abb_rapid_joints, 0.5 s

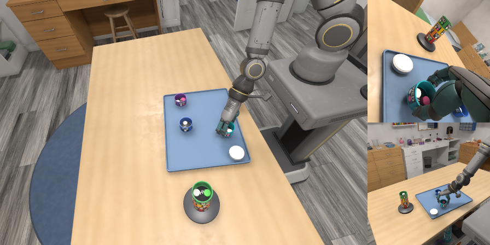R joints 44 38 48 138 10 -15 -54, 393 99 49, 0 0 -100, 84 55 0, 44, tips 13 11 105, 20 68 105, 5 67 105. Torso joints 552. Base. Camera 597 437 606, -8 -58 -81, -97 23 -6
MoveAbsJ [44.1,38.3,47.8,138.3,10.2,-14.9,-53.6], vmax, fine, tool0;
g_MoveTo 44.1;
Set_thumb [13.0,11.0,104.6];
Set_index [20.2,68.1,105.3];
Set_middle [5.3,67.3,104.8];
Set_torso [551.8];
Set_base [0.0,0.0,0.0];

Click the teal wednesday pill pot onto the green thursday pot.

MoveAbsJ [21.0,18.9,38.2,127.1,22.7,3.5,-43.1], vmax, fine, tool0;
g_MoveTo 29.2;
Set_thumb [15.0,38.5,98.1];
Set_index [18.7,54.4,103.4];
Set_middle [5.3,53.5,101.9];
Set_base [-0.2,0.2,0.0];
